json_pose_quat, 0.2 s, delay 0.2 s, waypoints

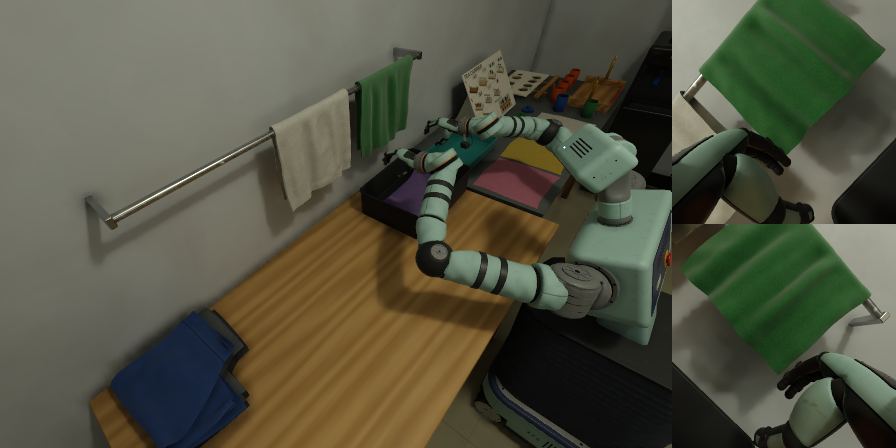R 726 -128 1017, 58 1 -82, 82 0 58, 44, tips 13 11 104, 18 68 105, 3 68 105. L 724 116 1019, 58 0 -82, -82 0 -58, 44, tips 12 -11 104, 18 -68 105, 3 -67 106. Base. Camera 195 890 1644, 54 -50 -68, -73 -67 -9
{"right": {"position": [0.726, -0.128, 1.017], "rotation": [0.212, 0.673, 0.675, 0.216], "gripper": 0.044, "thumb": [0.013, 0.011, 0.104], "index": [0.018, 0.068, 0.105], "middle": [0.003, 0.068, 0.105]}, "left": {"position": [0.724, 0.116, 1.019], "rotation": [0.215, -0.676, 0.672, -0.213], "gripper": 0.044, "thumb": [0.012, -0.011, 0.104], "index": [0.018, -0.068, 0.105], "middle": [0.003, -0.067, 0.106]}, "base": [0.000, 0.000, 0.000]}

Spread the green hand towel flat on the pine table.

{"right": {"position": [0.725, -0.130, 1.032], "rotation": [0.260, 0.656, 0.658, 0.264], "middle": [0.003, 0.067, 0.105]}, "left": {"position": [0.723, 0.123, 1.035], "rotation": [0.263, -0.659, 0.655, -0.262], "thumb": [0.013, -0.011, 0.104]}, "base": [0.001, 0.000, 0.000]}
